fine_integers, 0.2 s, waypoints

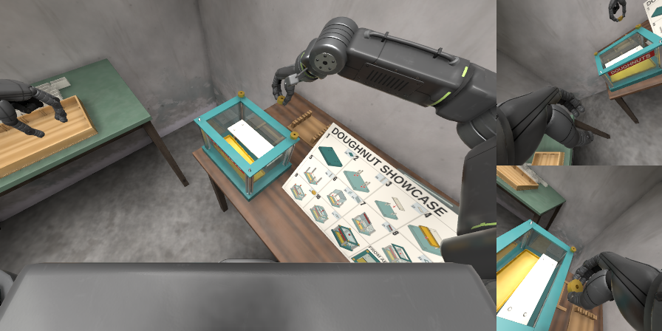R 564 -95 313, 0 1 -100, 87 49 0, 18, tips 12 24 105, 19 54 105, 5 55 105, -9 35 48, -18 35 43. L 392 409 387, 1 0 -100, -91 42 -1, 34, tips 13 -16 105, 20 -62 105, 5 -63 105, -8 -34 56, -19 -34 49. Base. Head 0 58. Camera 123 2 666, 52 0 -85, 0 -100 0
56406,-9465,31341,-15869,-27086,-87,1788,1248,2412,10464,1937,5436,10471,468,5483,10534,-884,3545,4752,-1818,3506,4315,39206,40949,38687,-16923,26385,-26,3384,1280,-1600,10469,1998,-6230,10504,505,-6256,10493,-847,-3356,5557,-1854,-3377,4900,0,0,0,2,10183

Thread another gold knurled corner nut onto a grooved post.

56333,-9520,31402,-15874,-27088,-114,318,1318,3876,9988,1848,4859,10296,458,4683,10263,-900,3559,4723,-1784,3511,4323,39125,40896,38740,-16912,26373,4,3384,1292,-1606,10470,1994,-6152,10497,501,-6305,10486,-847,-3360,5570,-1836,-3415,4840,171,336,680,-3,10179
